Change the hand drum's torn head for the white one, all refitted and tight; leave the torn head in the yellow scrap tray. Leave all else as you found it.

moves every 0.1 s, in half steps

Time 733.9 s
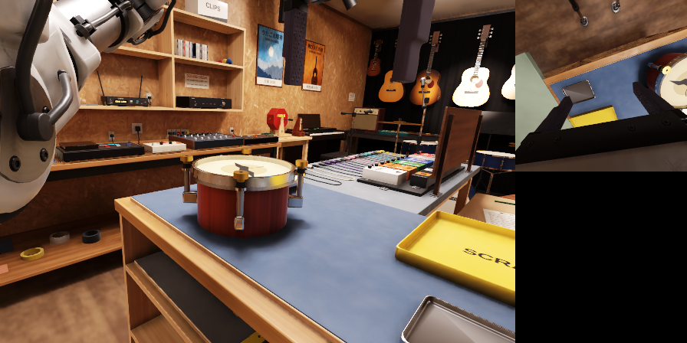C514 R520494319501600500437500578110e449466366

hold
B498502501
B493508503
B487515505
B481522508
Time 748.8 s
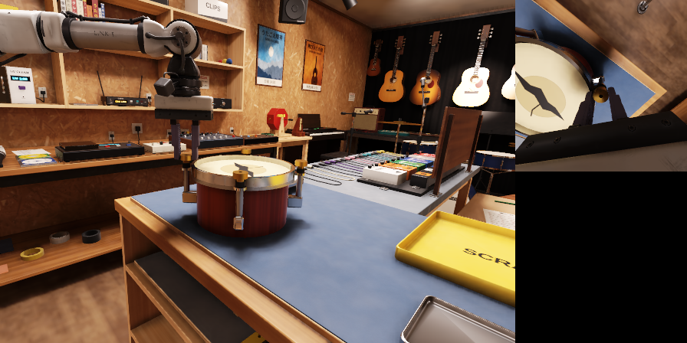C514 R464531396500600501401501483026e375475379

R497500497497382500500e501504501
R499500499499388501510
R499500499499430501500
R500500497499474501500
hold
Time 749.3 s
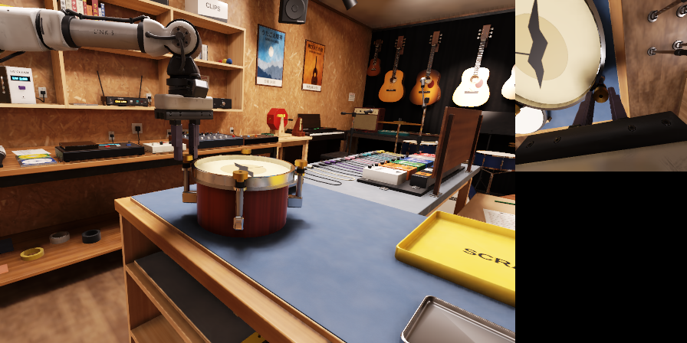C514 R464531396500600501432501427026e375474378

hold
hold
hold
hold
R500500500500548500500
R500500500500596497500e495530509
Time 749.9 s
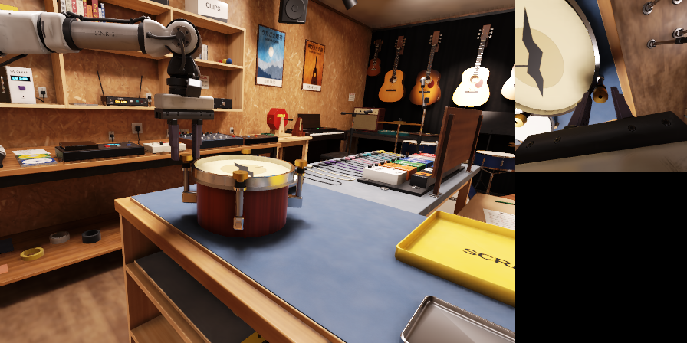C514 R463531396500600500422500437036e375476379

R500502500500614497500
R499500501500614500500e500528508
R500500500500614500500
R501500499500614500500e502524507
R500500500501614499500
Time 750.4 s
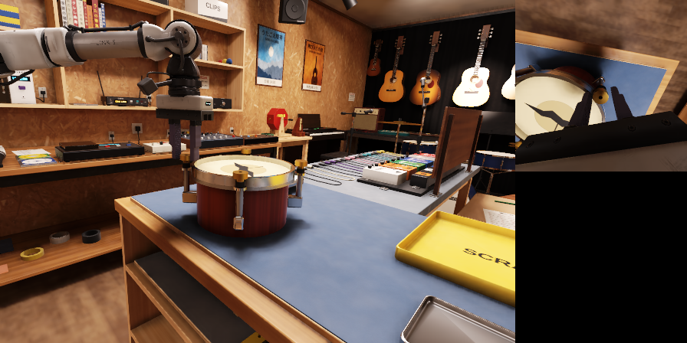C514 R463531396500600499407500538036e375484381

R500500500501614499500e503522506
R500500500501614501500
R501500499501614501500e506520505
R500500500500614500500e503510503
R500500500500614500500e497488497
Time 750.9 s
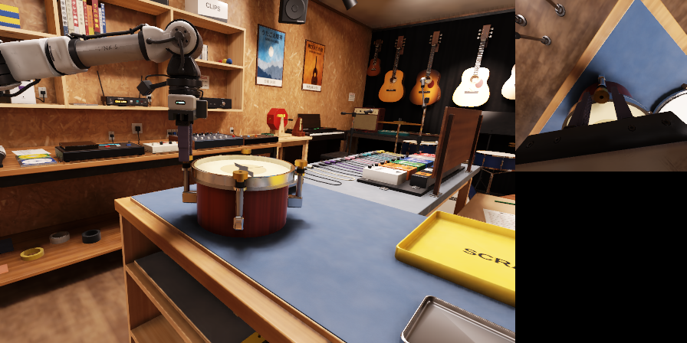C514 R463531396500600500500500600036e376489383

R500500500500614500500e497488497
R500500500501614499500
R499500501501614499500e500516503
R500500500500614500500e497488497
R500500500500614500500e500486497
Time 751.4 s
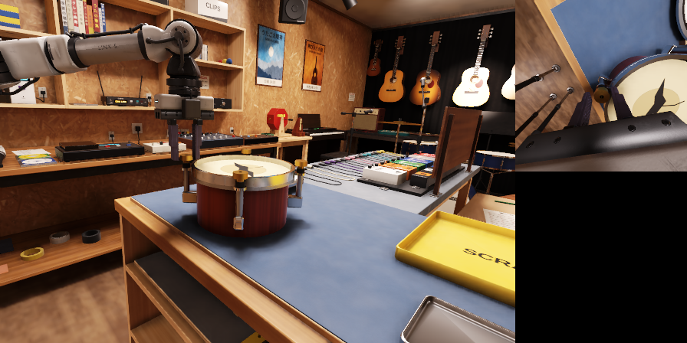C514 R463531396500600500588500548036e376488382

R500500500500614500500
R499500501500614500500e500514503
R501500501500614500500e497486497
R500500500500614500500e497488497
R500500500500606500464
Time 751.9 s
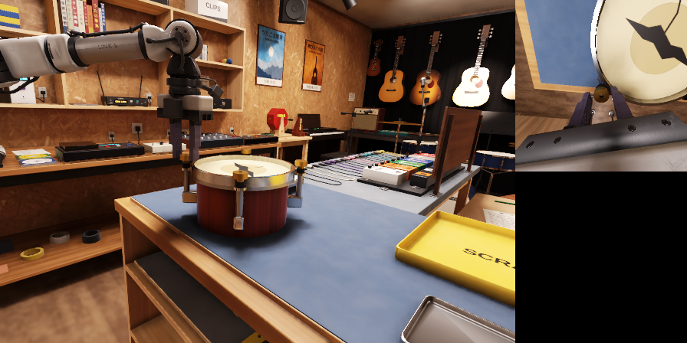C514 R463531396499600500585501447036e376488382

R500500500500566500500e499510501
R500500500499524499500
hold
hold
hold
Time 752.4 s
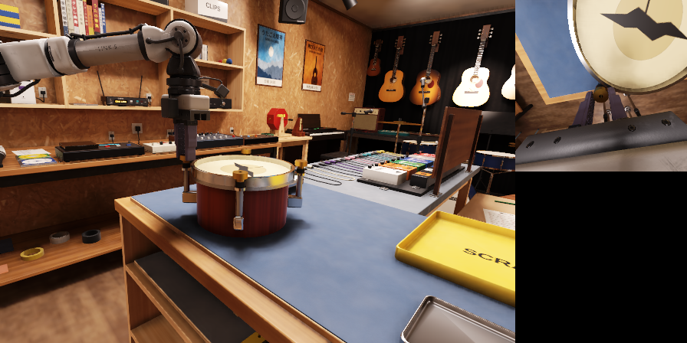C514 R463531396500600500572500431026e376489383

R500500500501492501500
R500500500501450501500
R500500500500404500500e498482496
R499500501500384500500
R499500501500382500500e498470493
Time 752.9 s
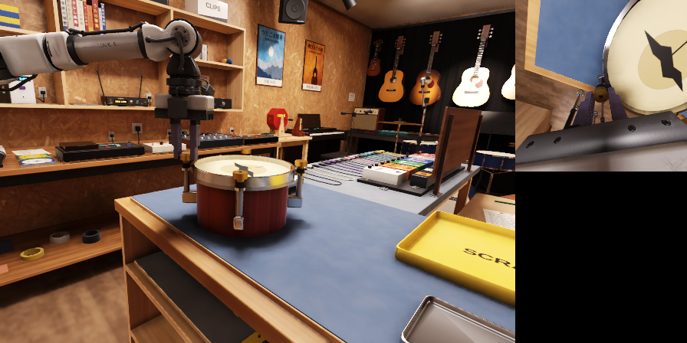C514 R464531396500600500600500494026e376487382

R499500501499380501500
R499500501499380501500e498472493
R499500501499380501500
R497502500500380503500e501468490
R497502500500380503500
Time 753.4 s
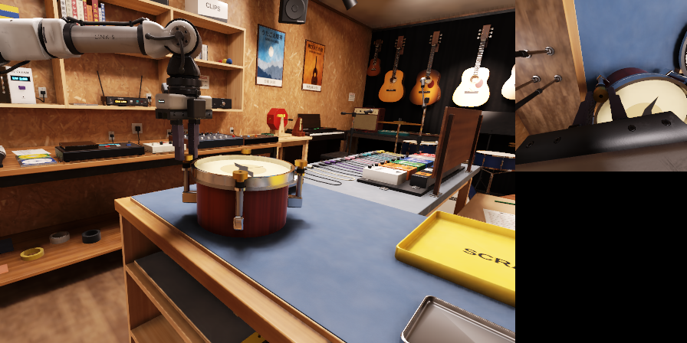C514 R464531396501600500558499581026e375479380

R497502500499380501500e502464489
R497502500499380501500e501486496
R496502499497380503500
R496500499496380502500e500500500
R496500499497380500500e497508503
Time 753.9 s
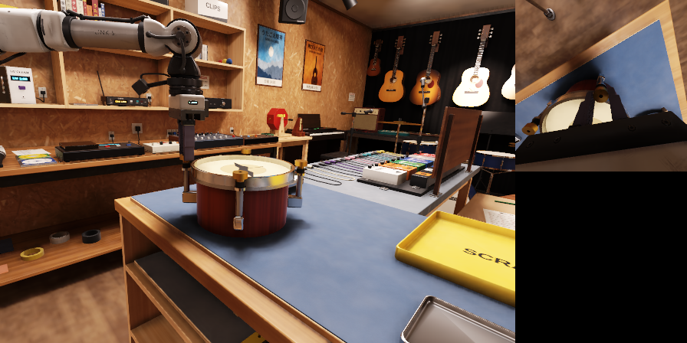C514 R464531396500600501442500582026e375475378

R496500499497380500500
R497500497497380500500e499504501
R497500497497380500500
R497500497497380500500e500494497
R497500497497380500500e499506501
